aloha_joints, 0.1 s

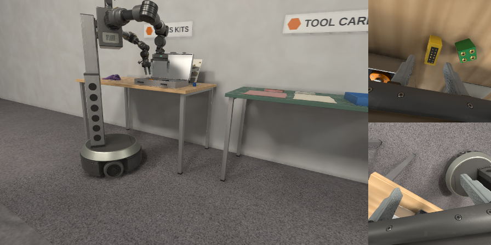R joints 94 65 -111 126 -75 -9 60, 378 -402 951, 0 0 -100, -100 0 0, 110. L joints 87 59 -117 117 -52 -16 94, 432 342 892, 13 -15 -98, 76 65 0, 54. Torso joints 814. Base. Camera -16 -1916 1007, 36 89 -28, 93 -36 4
[1.514, 1.022, -2.034, 2.051, -0.911, -0.275, 1.635, 0.49, 1.636, 1.133, -1.938, 2.200, -1.301, -0.156, 1.041, 1.00, 0.814, 0.000, 0.000, 0.000]

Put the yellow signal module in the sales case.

[1.491, 1.016, -2.034, 2.024, -0.890, -0.278, 1.612, 0.49, 1.636, 1.132, -1.938, 2.199, -1.302, -0.156, 1.042, 1.00, 0.814, 0.000, 0.000, 0.000]
